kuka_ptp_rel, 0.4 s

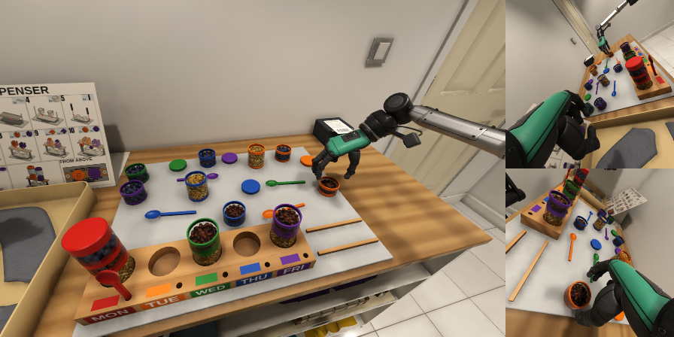R joints 95 72 -90 80 125 -73 -72, 509 -365 75, 0 1 -100, 27 96 1, 69, tips 15 5 124, 24 88 126, 6 89 125, -10 40 66, -22 39 60. L joints 68 74 -38 78 124 -89 -61, 493 390 211, 8 -23 -97, -35 90 -24, 10, tips 18 -29 106, 18 -65 108, 6 -43 74, -10 -40 66, -21 -39 60. Torso joints 235. Base. Head -14 31. Camera 147 -22 438, 75 -21 -62, -24 -97 3

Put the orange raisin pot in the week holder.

R: PTP_REL {A1 -3.30, A2 -0.09, A3 -0.34, A4 0.21, A5 0.17, A6 3.12, A7 -1.92}
R: GRIP(68.7)
L: PTP_REL {A1 -0.03, A2 0.05, A3 0.01, A4 0.01, A5 0.05, A6 0.01, A7 -0.03}
L: GRIP(9.9)
